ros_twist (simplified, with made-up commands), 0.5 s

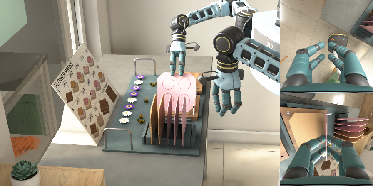R 346 -313 171, 26 56 -78, 34 71 62, 0, tips 19 -7 131, 19 7 132, -19 6 131, -19 -7 131. L 392 260 316, 0 0 -100, 0 -100 0, 8, tips 19 12 131, 19 -12 131, -19 -12 131, -19 12 131. Base. Camera 931 1372 1028, -21 -86 -47, -96 27 -5

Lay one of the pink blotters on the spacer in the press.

right_twist: {linear: {x: -0.001, y: 0.002, z: -0.003}, angular: {x: 0.00, y: 0.00, z: 0.00}}
right_gripper: {position: 0.000}
right_thumb: {thumb_x: 0.000, thumb_y: 0.000, thumb_z: 0.000}
right_index: {index_x: 0.000, index_y: 0.000, index_z: 0.000}
right_middle: {middle_x: 0.000, middle_y: 0.000, middle_z: 0.000}
right_ring: {ring_x: 0.000, ring_y: 0.000, ring_z: 0.000}
left_twist: {linear: {x: 0.000, y: 0.000, z: 0.000}, angular: {x: 0.00, y: 0.00, z: 0.00}}
left_gripper: {position: 0.008}
left_thumb: {thumb_x: 0.000, thumb_y: 0.000, thumb_z: 0.000}
left_index: {index_x: 0.000, index_y: 0.000, index_z: 0.000}
left_middle: {middle_x: 0.000, middle_y: 0.000, middle_z: 0.000}
left_ring: {ring_x: 0.000, ring_y: 0.000, ring_z: 0.000}
cmd_vel: {linear: {x: 0.000, y: 0.000}, angular: {z: 0.000}}
